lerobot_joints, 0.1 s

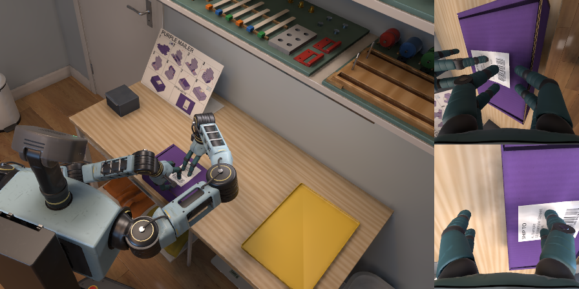R joints 99 36 -106 74 -77 83 61, 556 -214 871, -3 2 -100, -90 42 4, 112, tips 19 -66 131, 19 69 130, -19 69 130, -19 -66 131. L joints 48 -12 -62 98 16 -105 48, 425 -153 894, 49 -21 -84, -77 36 -53, 24, tips 18 20 131, 19 -20 132, -19 -20 131, -19 23 131. Torso joints 608. Base. Camera -375 -522 2031, 66 17 -73, 34 -94 8
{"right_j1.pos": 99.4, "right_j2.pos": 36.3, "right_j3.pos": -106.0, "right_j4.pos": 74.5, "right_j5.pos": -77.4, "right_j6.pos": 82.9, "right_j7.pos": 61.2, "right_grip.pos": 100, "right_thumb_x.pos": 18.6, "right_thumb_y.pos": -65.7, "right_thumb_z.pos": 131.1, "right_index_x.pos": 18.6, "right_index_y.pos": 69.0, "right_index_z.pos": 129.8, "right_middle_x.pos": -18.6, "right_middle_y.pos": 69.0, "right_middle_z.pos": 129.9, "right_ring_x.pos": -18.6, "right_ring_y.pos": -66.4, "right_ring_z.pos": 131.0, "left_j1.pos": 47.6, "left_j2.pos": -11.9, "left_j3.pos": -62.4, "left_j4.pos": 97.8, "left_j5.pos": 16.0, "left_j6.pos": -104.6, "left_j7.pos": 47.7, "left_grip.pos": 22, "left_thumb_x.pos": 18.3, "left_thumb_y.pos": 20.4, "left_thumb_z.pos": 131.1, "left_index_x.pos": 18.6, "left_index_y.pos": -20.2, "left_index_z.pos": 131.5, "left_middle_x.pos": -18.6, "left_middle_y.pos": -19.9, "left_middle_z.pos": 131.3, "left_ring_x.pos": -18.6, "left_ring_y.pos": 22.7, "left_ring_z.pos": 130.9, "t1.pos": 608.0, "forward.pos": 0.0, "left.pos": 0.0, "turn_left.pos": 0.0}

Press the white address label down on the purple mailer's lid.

{"right_j1.pos": 99.1, "right_j2.pos": 36.6, "right_j3.pos": -107.0, "right_j4.pos": 75.8, "right_j5.pos": -79.9, "right_j6.pos": 80.5, "right_j7.pos": 62.5, "right_grip.pos": 93, "right_thumb_x.pos": 18.6, "right_thumb_y.pos": -66.0, "right_thumb_z.pos": 130.8, "right_index_x.pos": 18.6, "right_index_y.pos": 50.0, "right_index_z.pos": 135.8, "right_middle_x.pos": -18.6, "right_middle_y.pos": 49.2, "right_middle_z.pos": 135.2, "right_ring_x.pos": -18.6, "right_ring_y.pos": -66.3, "right_ring_z.pos": 131.1, "left_j1.pos": 47.9, "left_j2.pos": -11.7, "left_j3.pos": -62.5, "left_j4.pos": 97.5, "left_j5.pos": 16.7, "left_j6.pos": -104.6, "left_j7.pos": 48.1, "left_grip.pos": 23, "left_thumb_x.pos": 18.3, "left_thumb_y.pos": 20.7, "left_thumb_z.pos": 131.0, "left_index_x.pos": 18.6, "left_index_y.pos": -21.2, "left_index_z.pos": 131.5, "left_middle_x.pos": -18.6, "left_middle_y.pos": -20.8, "left_middle_z.pos": 131.3, "left_ring_x.pos": -18.6, "left_ring_y.pos": 22.0, "left_ring_z.pos": 131.1, "t1.pos": 607.8, "forward.pos": -0.1, "left.pos": 0.0, "turn_left.pos": 0.0}
